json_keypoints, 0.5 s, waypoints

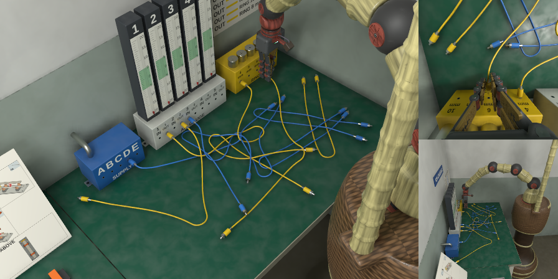R 789 6 59, 4 1 -100, -40 92 0, 12. Base. Camera -404 604 1186, 64 -19 -74, -35 -93 -6
{"arm": {"points": [784.1, 4.9, 178.8, 795.3, -8.3, 59.0, 782.3, 21.2, 58.9]}, "base": [0.0, 0.0, 0.000]}

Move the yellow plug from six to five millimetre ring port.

{"arm": {"points": [783.6, 3.6, 179.0, 793.0, -3.3, 59.1, 784.7, 15.3, 59.1]}, "base": [0.6, -0.3, 0.000]}
